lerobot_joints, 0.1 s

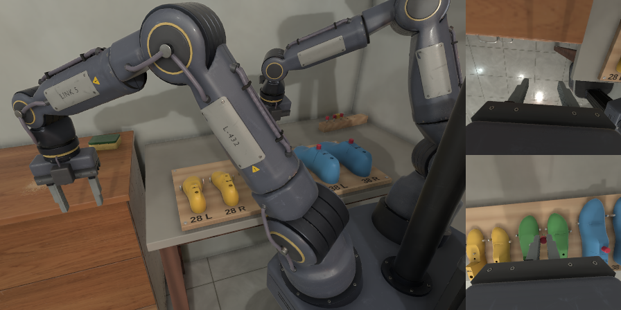R joints -45 35 -5 91 -25 62 62, 445 33 143, 21 -4 -98, -17 -98 1, 13. L joints 17 21 -34 77 -2 71 -58, 376 561 130, 0 0 -100, -18 -98 0, 60. Torso joints 403. Base. Camera -195 458 499, 79 -38 -49, -45 -89 -3
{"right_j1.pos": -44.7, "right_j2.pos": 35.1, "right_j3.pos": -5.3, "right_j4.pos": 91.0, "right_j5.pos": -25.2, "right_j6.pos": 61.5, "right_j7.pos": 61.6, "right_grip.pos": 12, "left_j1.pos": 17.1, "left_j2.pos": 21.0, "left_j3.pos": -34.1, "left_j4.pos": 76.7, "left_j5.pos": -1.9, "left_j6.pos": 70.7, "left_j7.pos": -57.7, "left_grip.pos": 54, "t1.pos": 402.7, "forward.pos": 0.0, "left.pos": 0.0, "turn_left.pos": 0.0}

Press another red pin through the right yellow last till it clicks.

{"right_j1.pos": -50.1, "right_j2.pos": 40.7, "right_j3.pos": -4.0, "right_j4.pos": 85.3, "right_j5.pos": -23.9, "right_j6.pos": 64.1, "right_j7.pos": 67.2, "right_grip.pos": 0, "left_j1.pos": 17.1, "left_j2.pos": 21.0, "left_j3.pos": -34.1, "left_j4.pos": 76.7, "left_j5.pos": -1.8, "left_j6.pos": 70.8, "left_j7.pos": -57.7, "left_grip.pos": 54, "t1.pos": 402.7, "forward.pos": 0.1, "left.pos": 0.0, "turn_left.pos": 0.0}
